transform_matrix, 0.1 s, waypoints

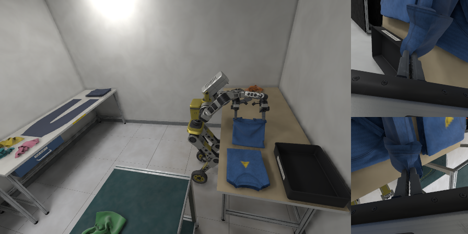R 324 -161 1032, 2 -53 -85, 3 -85 53, 5. L 555 -157 1030, 2 -74 -67, -2 67 -74, 4. Base. Camera 270 -1495 1913, -31 78 -54, 95 29 -13
right matrix: 0.999 0.029 0.022 0.324 0.036 -0.848 -0.529 -0.161 0.003 0.530 -0.848 1.032; gripper: 0.005
left matrix: -1.000 -0.020 0.024 0.555 -0.031 0.667 -0.744 -0.157 -0.001 -0.744 -0.668 1.030; gripper: 0.004
base: 0.000 0.000 0.000

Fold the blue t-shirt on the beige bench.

right matrix: 0.999 0.035 0.024 0.324 0.042 -0.848 -0.529 -0.125 0.002 0.530 -0.848 1.000; gripper: 0.000
left matrix: -0.999 -0.028 0.031 0.555 -0.042 0.667 -0.744 -0.121 0.000 -0.745 -0.667 0.998; gripper: 0.000
